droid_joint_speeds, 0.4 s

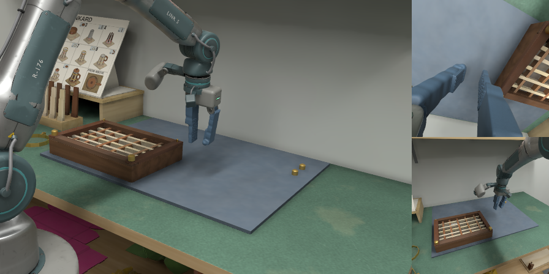R joints 9 21 100 6 53 -17, 575 -65 120, 11 7 -99, -9 99 6, 30. Torso joints 78. Base. Camera -371 -695 506, 80 51 -32, 55 -83 6

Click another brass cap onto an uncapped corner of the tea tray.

[0.16, 0.31, -0.45, -0.10, -0.22, 0.50, 0.67, 0.000, 0.000, 0.000, 0.000]
